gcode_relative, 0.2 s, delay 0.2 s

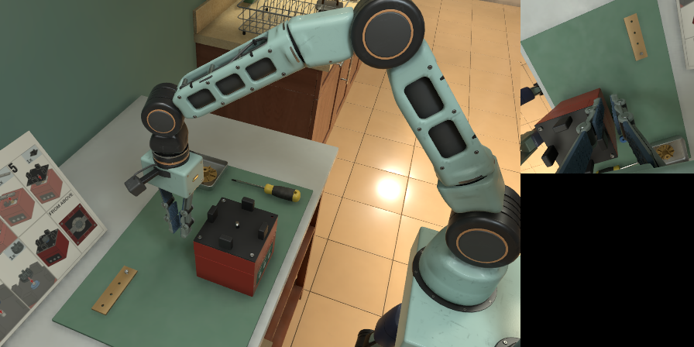R 559 81 182, 0 0 -100, 100 -9 0, 16. Base. Camera 223 575 855, 24 -70 -67, -93 -36 5

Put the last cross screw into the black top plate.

G91 G1 X18.7 Y7.7 Z-10.7 A0.1 B0.1 C23.4 S15.7
